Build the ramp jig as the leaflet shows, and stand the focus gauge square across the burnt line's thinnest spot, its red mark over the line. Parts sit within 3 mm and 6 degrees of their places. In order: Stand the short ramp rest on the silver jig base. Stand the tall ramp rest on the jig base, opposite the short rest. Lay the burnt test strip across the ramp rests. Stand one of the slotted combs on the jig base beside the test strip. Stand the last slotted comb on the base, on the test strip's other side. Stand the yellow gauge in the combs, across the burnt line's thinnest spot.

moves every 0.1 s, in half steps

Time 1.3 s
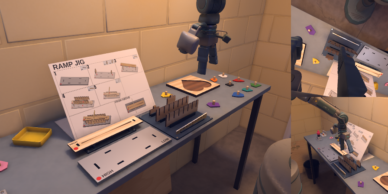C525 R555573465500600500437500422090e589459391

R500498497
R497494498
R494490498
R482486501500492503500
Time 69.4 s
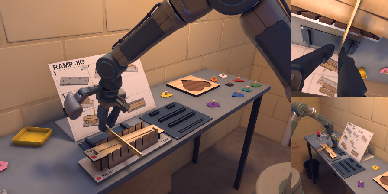C525 R462612424480596517427497432016e546497379

R500482497
R498468496
R498454496500500500538
R502436497502500501500
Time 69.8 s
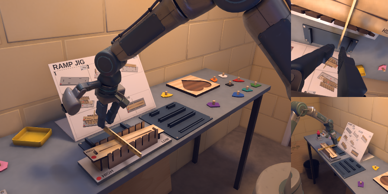C525 R461607423480596517427497432018e548495378

R509424494500500503500
R521416488499500504500
R529418484498500509500
R533428482498498509500
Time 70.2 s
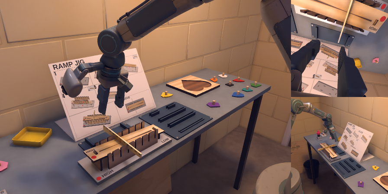C525 R464591421476596517427494432054e557488374

R535440483498498509500
R531456485497500508500
R525466489498500506500
R517476490499500504500
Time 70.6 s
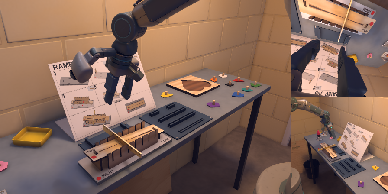C525 R470582418471594516428489432054e567482370

R512484494
hold
R504496498
hold
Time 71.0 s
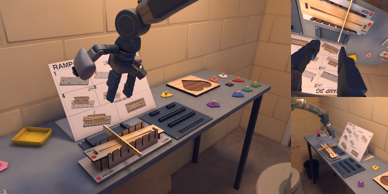C525 R472580417470594516428488432054e569481369

hold
hold
hold
hold
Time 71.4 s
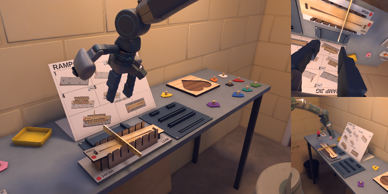C525 R472580417470594516428488432054e569481369

hold
hold
hold
hold
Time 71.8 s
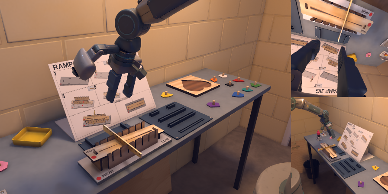C525 R472580417470594516428488432054e569481369

done
